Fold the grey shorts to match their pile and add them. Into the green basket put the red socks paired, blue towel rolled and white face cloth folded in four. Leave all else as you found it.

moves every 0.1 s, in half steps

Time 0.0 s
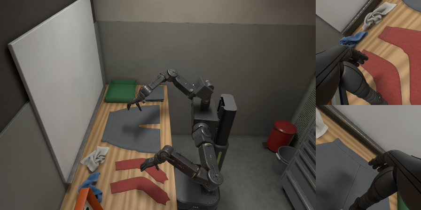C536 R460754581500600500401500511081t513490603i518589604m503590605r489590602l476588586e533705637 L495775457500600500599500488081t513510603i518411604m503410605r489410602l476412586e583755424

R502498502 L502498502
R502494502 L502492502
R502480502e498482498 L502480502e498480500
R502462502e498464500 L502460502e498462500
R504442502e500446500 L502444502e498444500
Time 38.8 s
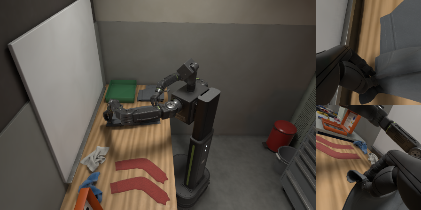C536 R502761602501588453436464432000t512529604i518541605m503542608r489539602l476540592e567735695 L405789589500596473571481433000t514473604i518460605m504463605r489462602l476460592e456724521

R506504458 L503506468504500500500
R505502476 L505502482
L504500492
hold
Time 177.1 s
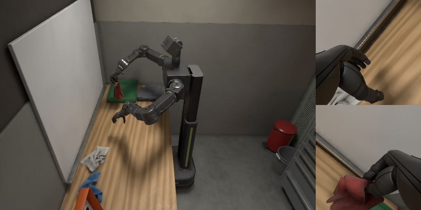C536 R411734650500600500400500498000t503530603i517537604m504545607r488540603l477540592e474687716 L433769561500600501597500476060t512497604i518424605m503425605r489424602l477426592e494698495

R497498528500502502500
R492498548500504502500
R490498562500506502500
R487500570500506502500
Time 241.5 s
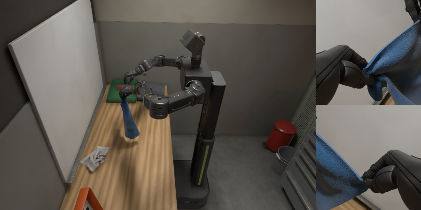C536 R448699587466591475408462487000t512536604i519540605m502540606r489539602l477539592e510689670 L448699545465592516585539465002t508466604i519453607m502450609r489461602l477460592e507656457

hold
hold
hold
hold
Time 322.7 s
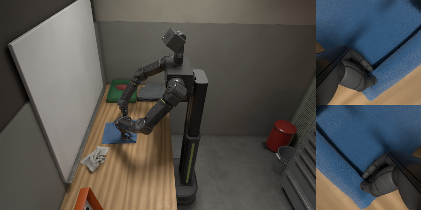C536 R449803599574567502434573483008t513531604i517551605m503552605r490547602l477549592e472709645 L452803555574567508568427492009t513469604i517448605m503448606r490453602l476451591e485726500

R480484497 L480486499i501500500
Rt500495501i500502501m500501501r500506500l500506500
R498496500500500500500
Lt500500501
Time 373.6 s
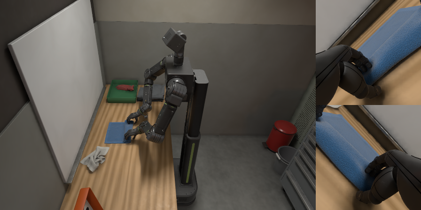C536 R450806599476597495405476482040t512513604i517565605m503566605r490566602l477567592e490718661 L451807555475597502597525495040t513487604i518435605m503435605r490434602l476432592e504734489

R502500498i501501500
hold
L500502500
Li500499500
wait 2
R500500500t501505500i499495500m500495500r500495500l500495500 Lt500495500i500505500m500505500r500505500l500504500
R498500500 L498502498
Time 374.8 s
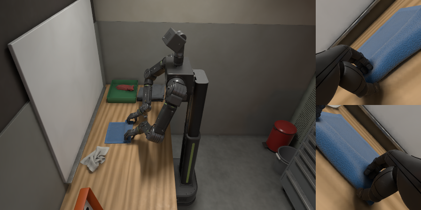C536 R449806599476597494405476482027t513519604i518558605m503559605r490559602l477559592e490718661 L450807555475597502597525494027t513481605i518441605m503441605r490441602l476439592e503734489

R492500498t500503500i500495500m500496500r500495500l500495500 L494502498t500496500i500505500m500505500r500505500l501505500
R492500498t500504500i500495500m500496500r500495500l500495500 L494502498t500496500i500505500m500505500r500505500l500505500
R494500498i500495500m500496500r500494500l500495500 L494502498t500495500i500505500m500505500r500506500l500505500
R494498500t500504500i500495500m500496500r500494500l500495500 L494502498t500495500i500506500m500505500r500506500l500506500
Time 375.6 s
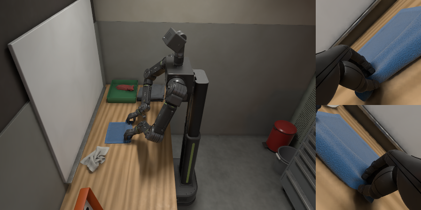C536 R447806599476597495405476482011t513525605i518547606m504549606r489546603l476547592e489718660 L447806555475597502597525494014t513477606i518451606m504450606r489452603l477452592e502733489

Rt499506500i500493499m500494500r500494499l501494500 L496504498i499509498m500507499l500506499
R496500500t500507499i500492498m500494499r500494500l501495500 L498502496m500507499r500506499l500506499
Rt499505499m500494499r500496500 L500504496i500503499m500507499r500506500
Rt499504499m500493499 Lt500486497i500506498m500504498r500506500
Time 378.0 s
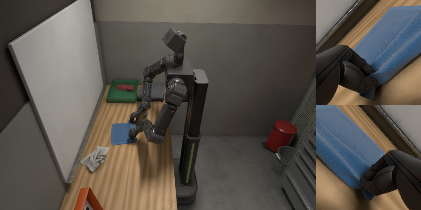C536 R455804599495600496402495482000t514530605i518541605m503543606r489538602l477540592e488714664 L457804555495600503600505494005t514473605i519456606m503456606r489464601l476460591e503732485

R490478500501500468500 L492480498501498468500t505458476i496526486e462476493
R488476500501500468500 L488476498501500468500
R486476497501500468500 L486478497501500466500
R482478497503500468500t505540475 L480478497501500466500
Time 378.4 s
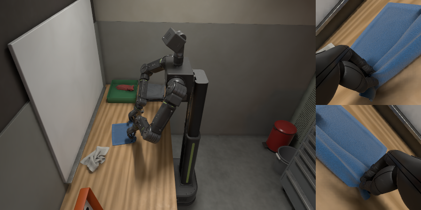C536 R454800599514599497403513482000t514531605i518541605m503542606r489538602l477540592e482708664 L456801555514599504599487494004t514473605i518456606m503456606r490465601l476460591e497728484

R476480497503500468500 L474480497501500466500
R470484499503500468500e449454470 L468482497503500468500
R464486499503500468500e449454464 L464486497503500468500
R462490498503500466500 L462490497503500468500
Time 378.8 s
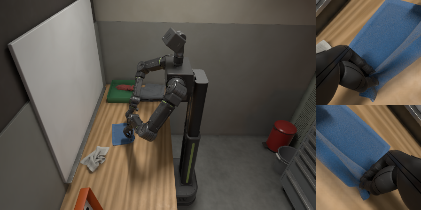C536 R450798599532595499407531482000t514531605i518540605m503542605r489538602l477540592e474701660 L452798555532594505595468494004t514473605i518457606m503457606r490465601l476460591e490724486

R462496497501500466500 L462496497501500468500
R462502498501500468500 L462502497501500468500
R462506498501500468500 L460508496501500468500
R460510498503500470500 L462510497501500470500
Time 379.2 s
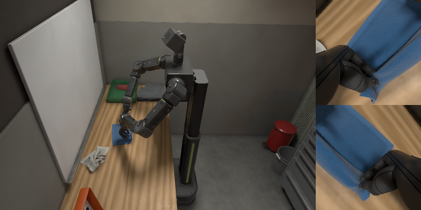C536 R443798599550587500414549482000t514531605i518540605m503541605r489538602l477540592e468697652 L445798554550587506587451494004t514473605i518457606m503457606r490466600l476460591e484722491

R462514497503500472500 L464514497501500472500
R466518497501500476500 L466518495501500476500
R472520497501500480500 L470520495501500480500
R480520499501500484500t505541475 L476520497501500484500
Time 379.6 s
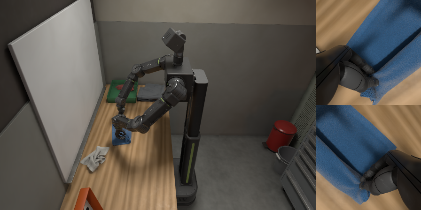C536 R437800598562578501423561483000t514531605i518540605m503541605r489538602l477540592e467701643 L440801554563578507578438493004t514474605i518457606m503457605r490466600l476460591e480721500

R486516499500500488500 L482518497500498490500
R492512500m501488493 L488512498500498494500
L496508498
Rm501488493
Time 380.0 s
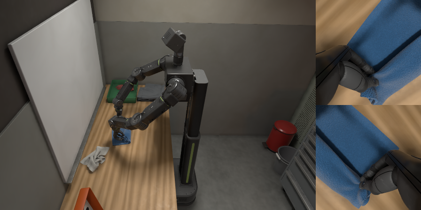C536 R435803598567575500427566483000t514531605i518540605m504542605r489538602l477540592e467705638 L437803554567574508575434493004t514474605i518457606m503457605r490466600l476460591e478721506

R502500500 L502500498500500500500
hold
hold
hold
hold
hold
hold
hold
hold
hold
hold
hold
hold
Li496525486
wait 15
R498502502500498498500 L500500500500500498500
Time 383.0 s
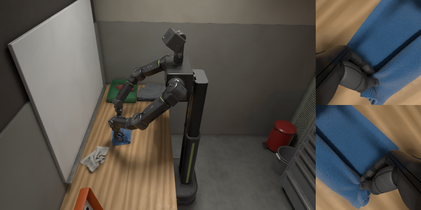C536 R435803598566575501426566483000t514531605i518540605m504542605r489538602l477540592e467705638 L437804554567574508575434493004t514474605i519457606m503457605r490466600l476460591e478721506

R494504502500498494500 L500500500500502496500
R490506502502500492500 L498500502500502494500
R490508502502500492500 L498500502
L498500500500500496500
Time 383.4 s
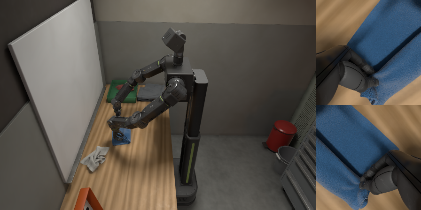C536 R433804598570572501429569483000t514531605i518540605m504542605r489538602l477540592e468708633 L436804554569572507573432492004t514474605i519457606m503457605r490466600l476460591e477720509

R498502500
hold
hold
hold
Rt504537478i496480489m501490494r500501500l499501500 Lt504460478i496522488m501511494r500499500l500499501
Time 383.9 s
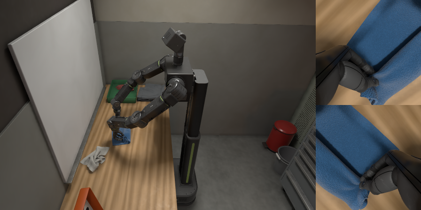C536 R433804598570571502430569483000t514531605i518540605m503542605r489538602l477540592e468709631 L436804554569572507572431493004t514474605i519457606m503457605r490466600l476460591e477720510

Rt502522489i498493496m500498497r500507500l500504500 Lt501474489i498509495m501503497r499493501l499494501
Rt499503498i499507500m500508500r500510501l499511500 Lt499493498i499495499m500493499r499485502l500488501
Rt499495500i500512501m501511500r500512500l499513501 Lt498500500i499489501m499491500r499484502l500489500
Rt499491501i500510499m501510500r500509500l500508500 Lt497502500i500493499m499492500r500490501
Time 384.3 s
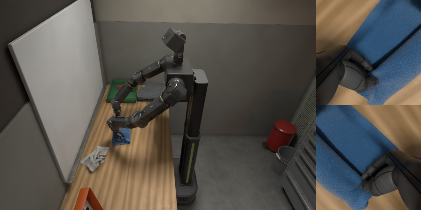C536 R432804598570572502430569483007t513531604i518550606m503550605r489549602l476551592e468709631 L436804554569572507572431493013t514473605i518447607m504449605r489451602l476449592e477720510

Rt499491501i500508499m501506500l501505500 Li500496499m499495500r501494500l501495499
Rt500496500i500502500m500502500 Lt498501499i500499498
Rt500499500m500499500 Li500500499m500501500
Rt500501500 Li500502500
Ri500499500 Lt500498499i500499500m501500499r500502500l500502500
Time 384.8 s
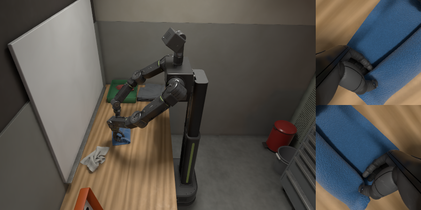C536 R433804598570572502430569483015t512525605i518553606m503553605r489553602l477554592e468709631 L436804554569572507572431493016t512475604i518446605m503447605r490447602l477445591e477720510

Ri500499500 Lt501489497i500503499m501502499r500503500l500503500
Lt502481494i499507498m500504498
Lt503475490i499512496m500506498
Lm500506498
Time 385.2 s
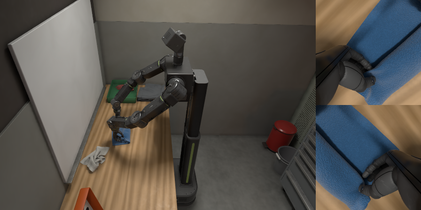C536 R433804598570572502430569483014t512526605i518553606m503553605r489553602l477554592e468709631 L436804554569572507572431493006t512466602i517448604m503447605r490449602l477448591e477720510

Lt503483493i500509497r500501500l500501500
Lt502488495i500507498m500505499r500502500l500502500
Lt502492497i500505499m500504499
Lt501495498i500504499m500503499
Lt501497499i500503499r500502500l500501500
Lt500499500i500502500m500502500
R504496500 Lt500500501i500501500
Lt500501500m500501500
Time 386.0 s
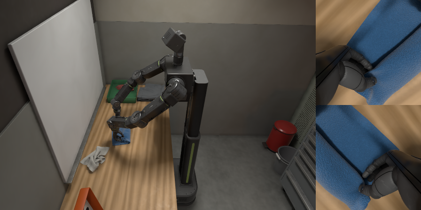C536 R433804598570572502430569483014t512526605i518553606m503553605r489553602l477554592e468708632 L436804554569572507572431493010t513469604i518447605m503448606r490452602l477450591e477720510

hold
R504498500 Lm500501500l500501500
Lt500499500i500501500
hold
Lt500500501
R502496500
R494492500 L494494500
R484486497498500502500 L486488499t500499500r500501500
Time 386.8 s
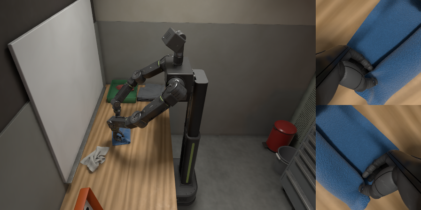C536 R432804598570572502430569483014t512526605i518553605m503553605r489553602l477554592e468708632 L436804554569572507572431493011t513471605i518447605m503448606r490452602l476451591e477720511

R478482497 L478484499502500502500m500502500l500501500
R476482497 L478482497
R484486497 L484488497t500498499r500501500
Li500501500m500501499
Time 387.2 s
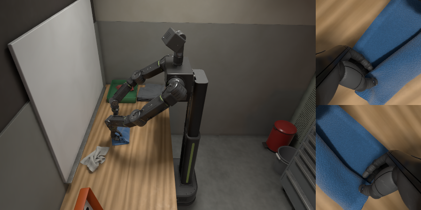C536 R428801598569572501429569483014t512526605i518553606m503553605r489553602l477554592e467708629 L432802554569572508573432492011t513471605i518447605m503449606r490453602l476452591e475718512

hold
hold
hold
R500486502500502508500t500498500i500502500m500502500r500502500l500503500 L500484500500500506500t500498500
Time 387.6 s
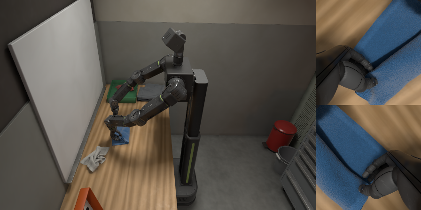C536 R428801597569572501429568483014t512526605i518553606m503553605r489553602l477554592e467708629 L432801554569572508573432492011t513471604i518447605m503449605r490454602l476452591e475718513

R498472502499502514500t500492500i500508500m500508500r500508500l500507500 L498470500497500514500t500502500i500498500m500497500r499496500l500496501
R498458502499502526500t500487500i500513500m500513500r501510500l500511500e481444567 L500456498497498524500t500511500i500491500m500489500r499488501l499487502
R504452502499500532500t500487500i500513500m500513500r500513500l500512500 L504450498497498532500t500517500i500486500m500486500r500480500l500483501e505490418
R514452503499500536500l500509499 L514452499499498536500t500515500i500488500m500487500l500486500
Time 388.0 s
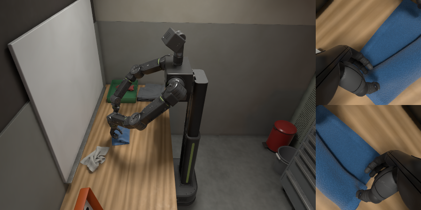C536 R427795598558582501420557483041t512513605i518566606m503566605r490565602l477567592e465700639 L431795554558581507582443494034t513483605i518436606m503437605r489438603l476438593e476718503

R526458501499500536500 L522458501498500538500r500489499l501489499
R538466502497500536500e507456564 L534466503499500536500l501494499
R546472502497500536500l500501500e521482567 L542472504499500536500r500498500
R548478502497500536500 L546478504499500536500
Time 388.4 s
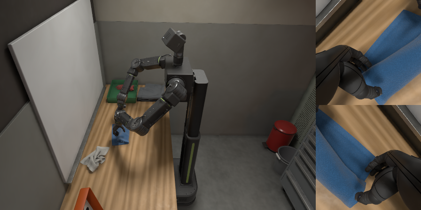C536 R432790598539592500409538482045t512510605i518568606m503568605r489568602l477570592e465691651 L435790554538592506592462495045t513489605i518432605m503432605r489431602l477430592e480717490

R546482500497500538500 L544484504498500538500
R540490500497500538500 L538490503498500538500
R534496499496500540500 L534498501498500538500
R530502501497500538500 L530502501498500538500
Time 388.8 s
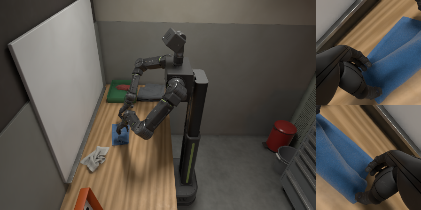C536 R438789598517598498403517482045t512510605i518568606m503568605r489568602l477570592e472695660 L440788554517598504599484495045t513489605i518432605m503432605r489431602l477430592e486720484

R526504501497500538500 L528504501498502538500
R524506501497500536500 L524508501497500536500e528520495
R520510501499500534500 L520510501497500532500
R516510501499500528500e524530505 L516510501499500526500
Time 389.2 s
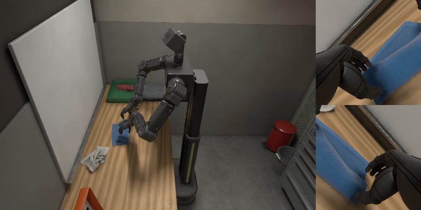C536 R441790599497600496402497482045t512510605i518568606m503568605r489568602l477570592e479702664 L444790554496600503600504495045t513489605i518432605m503432605r489431602l477430592e491723483

R512510500499500522500 L512508500499500520500
L508506500
hold
hold
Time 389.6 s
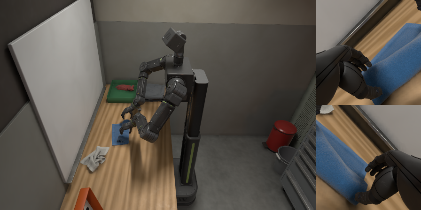C536 R441791599490599496402489482045t512510605i518568606m503568605r489568602l477570592e481705665 L444791555490599502599510495045t513489605i518432605m503432605r489431602l477430592e493725483

hold
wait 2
R494500492500494500500t500503500i500497500m500497500r500497500l500497500 L498500496500500498500t500502500i500497500m501497500r500498500l500497500
R487500483502488498500t500505500i500495500m500495500r500495500l500495500 L494500494500500496500t500508500i500492500m501492500r500492500l500492499
R473500473502480496500t500505500i500495500m500495500r500495500l500495500 L488502492500500492500t500513500i500487500m500487500r500487500l500489497
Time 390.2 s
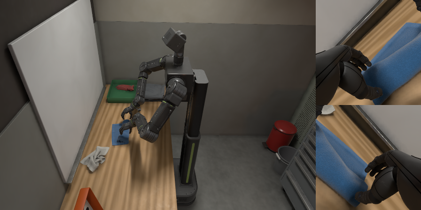C536 R440791598490599496403490479041t512512605i518566606m503566605r489566602l477568592e480705664 L444791554491600502599509495051t513492605i518429606m504429605r489428603l477426592e493725483

R465500467504474496500t500505500i500495500m500495500r500495500l500495500 L484502491498500490500t500516499i500486500m500484500r500484500l500488495
R459502464504470496500t500501500i500499500m500499500 L482504489498500488500t500514498i500489499m500486499r500490500l500490495
R459502462504470496500t501511498i500494499m500497499 L482504489498500488500i500492498r500492499
R459502462504470494500t500502500i500499500m500499500 L482504489498500488500m500496500
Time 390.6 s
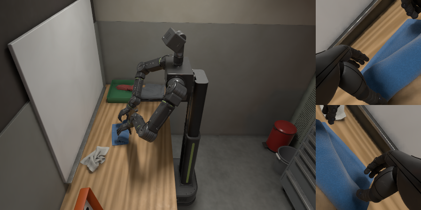C536 R434792592493600497407493464031t513518604i518561605m503562605r489561602l477563592e475702659 L441792553497600502600503495081t513509603i518413605m504412605r489413603l477414587e491723483

R462502460502470494500t501507499i500495499m500498500e458476452 L480502491498500488500
R460502460502468494500t500497501i500502501m500500501 L482504489498498488500
R459502462504468496500i500502500 L482504489498498488500
R461500464504470496500 L484504489498498490500
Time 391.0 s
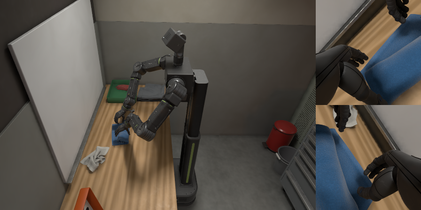C536 R427793586497600498415497447028t513520605i518560606m503561605r489561602l477563592e468699650 L438793551504600501600496496081t513510603i518411604m503410605r489410602l477413586e489722484

R465500467504474496500 L484502491498500490500
R473498473502480496500 L488502494
R479498479502484498500 L492500496500500494500
R486498489 L496500498
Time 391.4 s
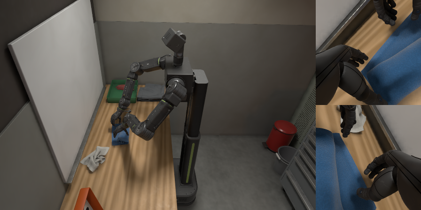C536 R422793581500600500423500436030t513519605i518561605m503561606r489561602l477563592e463695642 L436794550509600500599491496081t513510603i518411604m504410605r489410602l477413586e487721484

hold
hold
hold
hold
R502506498 L502504500
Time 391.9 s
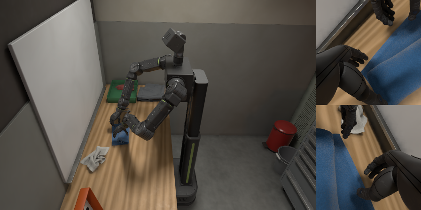C536 R421793580500600500424500435030t513519605i518561605m503561606r489561602l477563592e463695641 L435794550510599501599490496081t513510603i518411604m503410605r489410602l477413586e487721484

R500512496500498500500 L502510500498500498500
R498524494500496500500 L502518500498500496500
R496530492500494500500 L500524500
R494536492500494500500 L500528500500500496500
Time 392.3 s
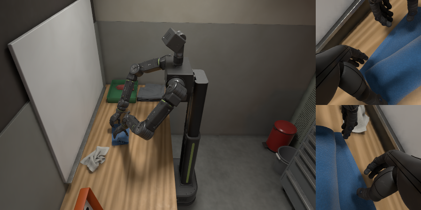C536 R420796579500600500425500433030t513519605i518561605m503561606r489561602l477563592e463697638 L435796549512599500599488496081t513510603i518411604m504410605r489410602l477413586e487722486

R494536492500494500500 L500528500500500496500e493502516
R494536492500494500500 L500528500500500494500
R494534492500494500500 L500526500500500494500
R494534492500494502500 L500526500
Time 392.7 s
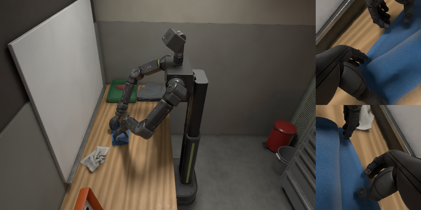C536 R419803578500600500428500431030t513519605i518561605m503561606r489561602l477563592e464702633 L435801549515599500599485496081t513510603i518411604m503410605r489410602l477413586e486722488

R496530492500494502500 L502522500500500496500
R498524494 L502518500
R498518496 L502514500500500498500
R500510498500498500500
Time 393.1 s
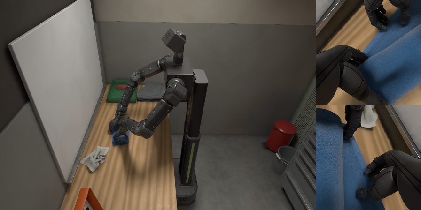C536 R418807577500600500430500429030t513519605i518561605m503561606r489561602l477563592e466706628 L435805549517599500598483496081t513510603i518411604m503410605r489410602l477413586e486723490

hold
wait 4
Rm500500499
R502502502i500499500
hold
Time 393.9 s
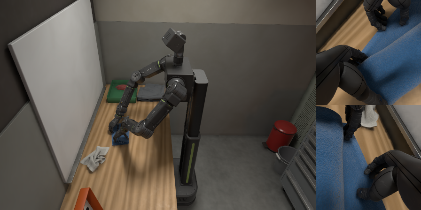C536 R418808576500600500430500428030t513518605i518561605m503561605r489561602l477563592e466707627 L435805549517599500598483496081t513510603i518411604m503410605r489410602l477413586e486723491

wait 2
Rm500500501
Rt499499500i500500501
Rt499499499
hold
Rm500501500
hold
Ri500501499
Rt500500501
L506500500
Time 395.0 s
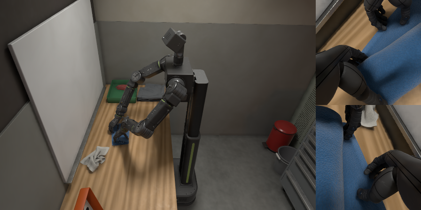C536 R417808576500600500430500428030t512518604i518561605m503561605r489561602l477563592e466707627 L435805549517599500598483496081t513510603i518411604m503410605r489410602l477413586e486723491

Rm500501501 L512500502
Ri499500500 L518498503498498500500
L524498503
L526498501
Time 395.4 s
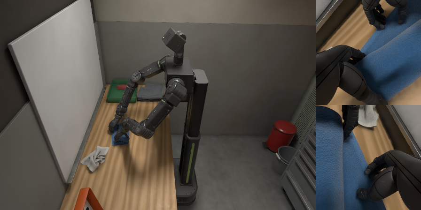C536 R417808576500600500430500428030t513518605i517561605m503561605r489561602l477563592e466707627 L437805550517599500598483497081t513510603i518411604m503410605r489410602l477413586e487724490

L528500501500498500500
Ri500500501 L528500501
L528500503500496500500
L528500503
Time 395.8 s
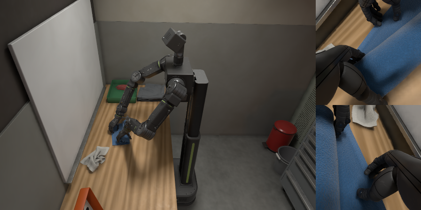C536 R417808576500600500430500428030t513518605i517560606m503560605r489561602l477563592e466707627 L442806550517599500599483498081t513510603i518411604m504410605r489410602l477413586e489725489

Ri501500500 L528498503
L526498503
Ri501501500 L524498503500498500500
R504500500t500500499 L520500501
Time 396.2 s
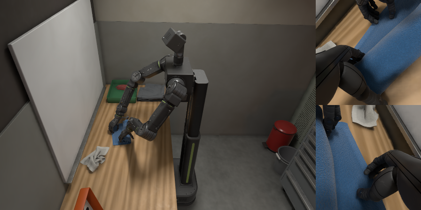C536 R417808576500600500430500428030t513518605i518560606m504561606r489561602l477563592e466707627 L446805550517599500599483499081t513510603i518410604m504410605r489410602l477413586e491726488

L516500501
Rm499501500
hold
Rt500500501
Rm500501500
hold
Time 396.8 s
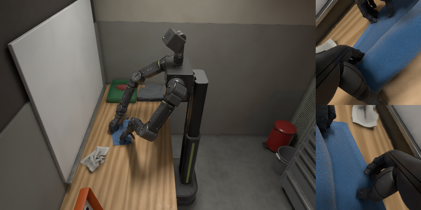C536 R418808576500600500430500428030t513518605i518561605m503561605r489561602l477563592e466707627 L448806550517599500599483500081t513510603i518410604m504410605r489410602l477413586e492726487

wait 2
Ri499500499
hold
Rm501500500
hold
Rt500499499
hold
Ri500500501
Rt500501500i500501501r500498500l500498500
Rt501507499i500498500m500499500r500496500l500496500
Rt501514498i500495499m500497500r500496500l500496500
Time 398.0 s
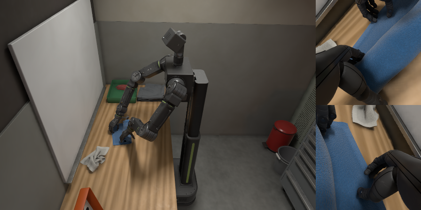C536 R418808576500600500430500428026t513521604i517560605m504560605r489558602l477560592e466707627 L448806550517599500599483500081t513510603i518410604m504410605r489410602l477413586e492726487

Rt501514497i500494498m500496499r500497500l500497500
Rt500507498i500496499r500497500l500497500
Rt500500501m500498500r500497500l500496500
Rt499495502i500501501r500497500
Rt499495502
Rr500498500l501498500
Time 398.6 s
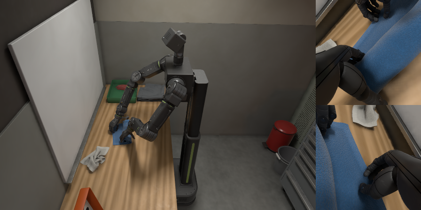C536 R418808576500600500430500428016t513527603i517556605m504556605r489553602l476555592e466707627 L448806550517599500599483500081t513510603i518410604m504410605r489410602l477413586e492726487

Rt500497501
Rr500498500
hold
Rt500498500
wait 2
L506498502500498500500e494496502
L512498502
Rt500498501 L518498503500496500500
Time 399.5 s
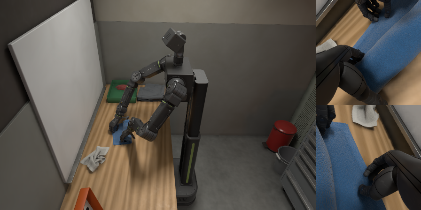C536 R418808576500600500430500428018t513525604i517556605m504556604r489551602l477553592e466707627 L448805551517599500599483500081t513510603i518410604m504410605r489410602l477413586e492726487

L522500503498494498500
L524500503
L522500505498494500500
L518498503
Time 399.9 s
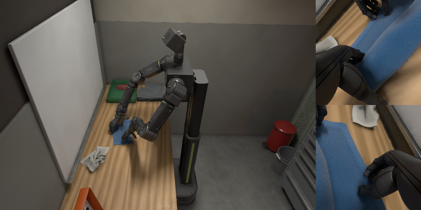C536 R418808576500600500430500428019t513525604i517556605m504556604r489551602l477553592e466707627 L451805551518598500598482503081t513510603i518410604m504410605r489410602l477413586e493727487

L514498503500496500500
hold
L506500500
Li499501501
